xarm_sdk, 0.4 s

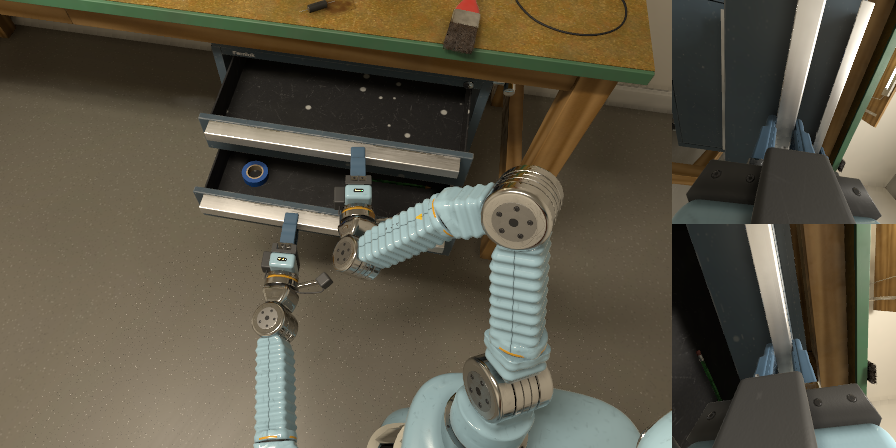R 391 -578 184, 17 -99 0, 0 0 100, 24. L 509 -463 77, 9 -100 0, 0 0 100, 24. Camera 308 37 1053, 10 -46 -88, -98 -19 -1
right.set_servo_cartesian([390.8, -578.0, 184.0, 90.1, 0.0, 9.9])
right.set_gripper_position(216)
left.set_servo_cartesian([509.4, -463.4, 77.3, 89.9, 0.0, 5.0])
left.set_gripper_position(216)

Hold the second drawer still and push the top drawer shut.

right.set_servo_cartesian([390.0, -649.7, 185.9, 90.0, -0.2, 9.6])
right.set_gripper_position(0)
left.set_servo_cartesian([509.5, -463.4, 78.5, 90.1, 0.3, 4.9])
left.set_gripper_position(0)
